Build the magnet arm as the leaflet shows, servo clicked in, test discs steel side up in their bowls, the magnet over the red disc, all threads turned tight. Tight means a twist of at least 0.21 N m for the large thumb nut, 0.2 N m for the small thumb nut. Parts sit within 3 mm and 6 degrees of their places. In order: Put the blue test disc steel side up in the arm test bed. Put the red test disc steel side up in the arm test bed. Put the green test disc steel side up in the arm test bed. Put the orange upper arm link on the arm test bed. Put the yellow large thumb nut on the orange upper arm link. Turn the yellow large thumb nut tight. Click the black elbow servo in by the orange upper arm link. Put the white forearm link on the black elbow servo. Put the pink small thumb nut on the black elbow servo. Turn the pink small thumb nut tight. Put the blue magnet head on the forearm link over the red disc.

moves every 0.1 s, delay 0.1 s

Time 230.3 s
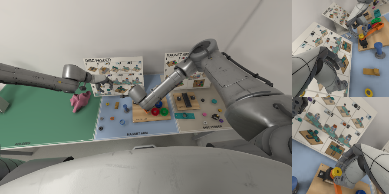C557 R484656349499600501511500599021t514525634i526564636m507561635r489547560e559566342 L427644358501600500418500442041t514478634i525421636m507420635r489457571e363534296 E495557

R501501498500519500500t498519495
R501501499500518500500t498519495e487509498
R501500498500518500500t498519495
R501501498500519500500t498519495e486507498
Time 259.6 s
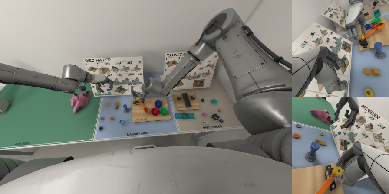C557 R482657348499600499427500569022t515529635i526567635m507568635r489547560e565546343 L427644358501600500418501442041t514478634i525421636m507420635r489457571e363534296 E495557

R501499499501553499500t501521494e467521501
R500499499501553499500t501521494m500494498
R500499499501554499500t501520495e463524497
R501499499501554499500t501520494
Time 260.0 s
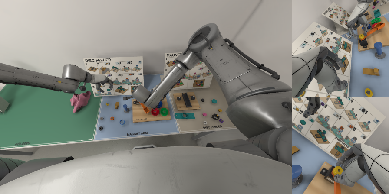C557 R483657348498600499500501600022t515530634i526568635m506568635r489547560e554556343 L427644358501600500418501442041t514478634i525421636m507420635r489457571e363534296 E495557

R500498499500554499500t501520494e470525494
R500498499500549499500t501520494
R500499499500528498500t501520494
R501498499500509499500t501520494i498492498
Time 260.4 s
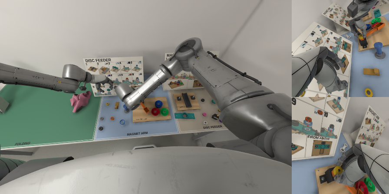C557 R483657348498600500571501570022t515530634i526568635m507568635r489547560e543566341 L427644358501600500418501442041t514478634i525421636m507420635r489457571e363534296 E495557

Rt501520494
Rt501520494m500493497
Rt500514496i499494498m500495498
Rt500504499i500498499m500499499
Rt500499500i500501500m500501500
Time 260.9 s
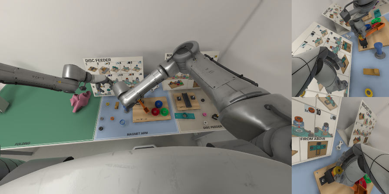C557 R483657348499600500577500564023t515530634i526569636m507569636r489547560e542567340 L427644358501600500418501442041t514478634i525421636m507420635r489457571e363534295 E495557

hold
Ri500501500m500501500
Rt500499500i500501500m500501500
Rt500497500i500504500m500504500
Rt499496500
Rt500497500i500503500m500503500r500499501
Rt500500499r500498505
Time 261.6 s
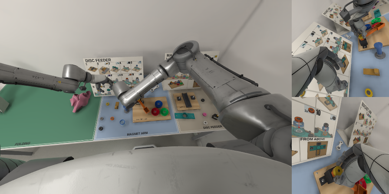C557 R483656348499600500577500564031t514526635i526573636m507573636r489547560e542567340 L427644358501600500418501442041t514478634i525421636m507420635r489457571e363534295 E495557

R501500499500495500500t500502500r500499506
R501500500500475500500r500499506e506488503
R501499500501456500500t500501500r500499506
R501498499501448500500e523475506
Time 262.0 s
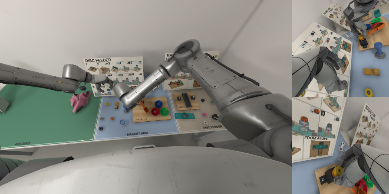C557 R483657348500600500565500576032t515526634i526574636m507574636r489545566e543565341 L427644358501600500418501442041t514478634i525421636m507420635r489457571e363534295 E495557

R501499498500446501500r500499503e527473505
R501499498500446501500
R502498498500446501500e537480501
R502499499500446501500e535481500
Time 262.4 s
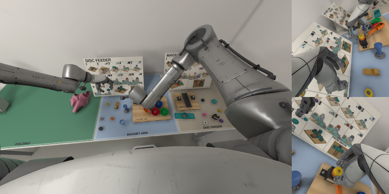C557 R483657348500600501491499600032t515527634i526574636m507574636r489544571e554554343 L427644358501600500418501442041t514478634i525421636m507420635r489457571e363534296 E495557

R501499499500446501500
R501499499499446501500e531490497
R502498500499446501500
R503499499499445501500t500501500
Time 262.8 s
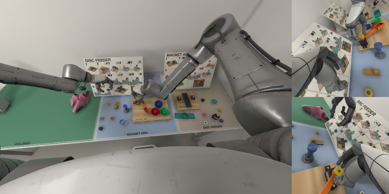C557 R482657348500600501421499562032t515526634i526574636m507574636r489544571e566547343 L427644358501600500418501442041t514478634i525421636m507420635r489457571e363534295 E495557

R503499500499446500500
R502499500499446500500
R501499500499446500500
R501499500499446500500
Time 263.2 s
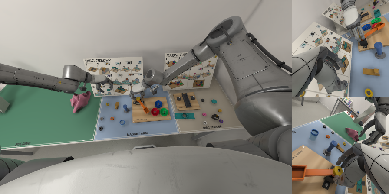C557 R483657347500600501401500484031t515527634i526574636m507574636r489544571e571550342 L427644358501600500418500442041t514478634i525421636m507420635r489457571e363535295 E495557

R501499499499446500500
R500499499499446500500
R500498499500447499500
R500498499500447499500
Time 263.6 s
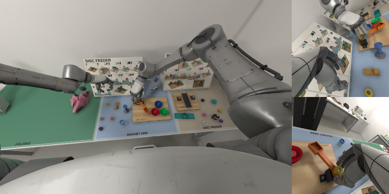C558 R483657348499600501445500417031t515527634i526574636m507574636r489544571e557556343 L427644358501600500418500442041t514478634i525421636m507420635r489457571e363535295 E495557

R500499499500446498500
R500499499501446498500e449508491
R500498499501451499500
R500498498500471498500
